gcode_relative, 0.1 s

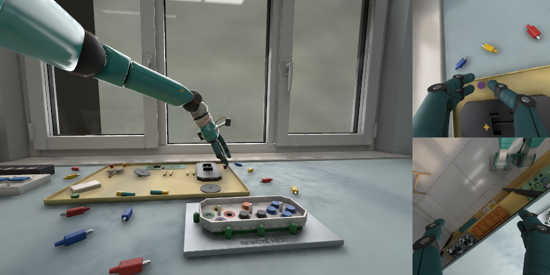R 347 -270 236, 0 0 -100, 0 100 0, 126, tips 0 -75 146, 12 74 147, -12 74 147. L 689 326 46, 42 -31 -85, -86 -45 -26, 23, tips 0 21 146, 12 -19 147, -12 -19 147. Base. Head 34 6. Camera 163 52 181, 82 56 -10, 56 -83 0

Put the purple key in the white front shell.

T2 G91 G1 X0.0 Y0.0 Z0.0 A0.0 B0.0 C0.0 S22.5
